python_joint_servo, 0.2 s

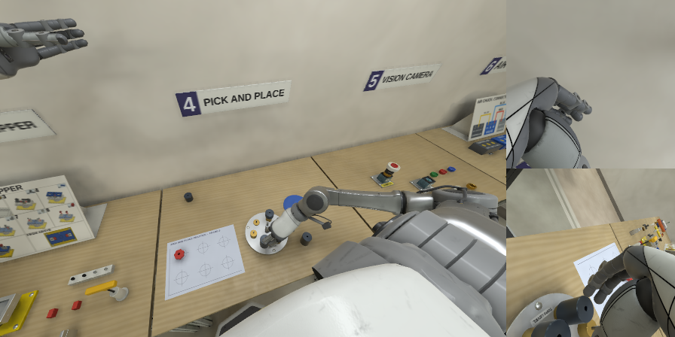R joints -8 69 -30 120 -92 43 91, 328 -255 107, 32 6 -94, -18 98 0, 53, tips 13 16 134, 25 85 135, 6 86 135, -11 43 71. L joints 58 47 -20 109 76 -37 99, 695 76 713, -6 -99 9, -100 7 1, 104, tips 9 10 133, 25 -112 135, 7 -113 135, -11 -113 131. Torso joints 899. Camera 127 -41 760, 61 -35 -71, -49 -87 0
right.servo_j([-0.137, 1.202, -0.521, 2.094, -1.612, 0.747, 1.586])
right.gripper.move(0.053)
right.move_thumb(0.013, 0.016, 0.134)
right.move_index(0.025, 0.085, 0.135)
right.move_middle(0.006, 0.086, 0.135)
right.move_ring(-0.011, 0.043, 0.071)
left.servo_j([1.009, 0.820, -0.345, 1.904, 1.333, -0.646, 1.726])
left.gripper.move(0.104)
left.move_thumb(0.009, 0.010, 0.133)
left.move_index(0.025, -0.112, 0.135)
left.move_middle(0.007, -0.113, 0.135)
left.move_ring(-0.011, -0.113, 0.131)
torso.move(0.899)

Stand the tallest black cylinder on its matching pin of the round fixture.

right.servo_j([-0.320, 1.273, -0.411, 2.107, -1.571, 0.624, 1.610])
right.move_ring(-0.011, 0.044, 0.071)
left.servo_j([1.006, 0.819, -0.345, 1.903, 1.333, -0.645, 1.724])
torso.move(0.901)
